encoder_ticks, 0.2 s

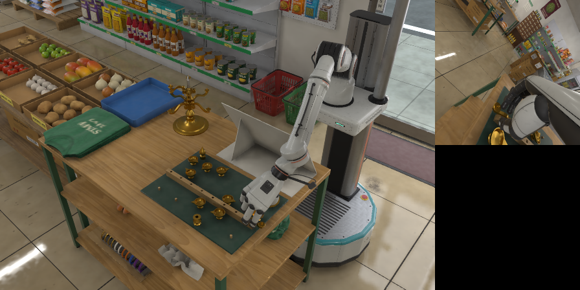R joints -17 54 72 -62 33 44, 840 149 884, 4 -28 -96, 100 4 3, 19, tips 22 47 176, 34 87 178, 9 87 178, -14 57 94, -30 55 84. Torso joints 585. Base. Camera 1700 793 2041, -57 -55 -61, -69 73 -1
1853,2667,2866,1342,2418,2549,19,22,47,176,34,87,178,9,87,178,-14,57,94,-30,55,84,585,0,0,2048

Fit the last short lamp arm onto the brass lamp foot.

1854,2670,2867,1334,2414,2558,14,22,50,176,34,83,178,9,82,178,-14,57,94,-30,56,85,585,0,0,2048
